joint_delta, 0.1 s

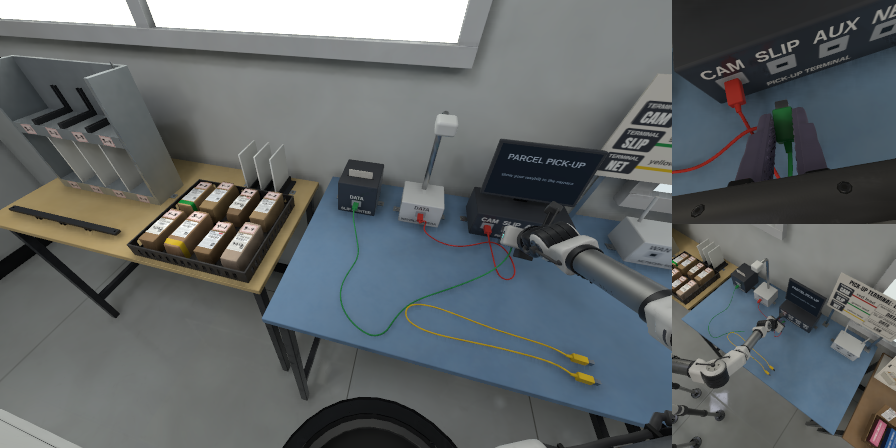R joints 72 101 -113 90 -108 27 40, 876 -294 76, 71 -5 -70, -8 -100 -1, 17. Torso joints 632. Base. Camera 249 24 628, 69 21 -69, 29 -96 0

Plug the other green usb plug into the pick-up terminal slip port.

R485466490438573428356492 B500500500
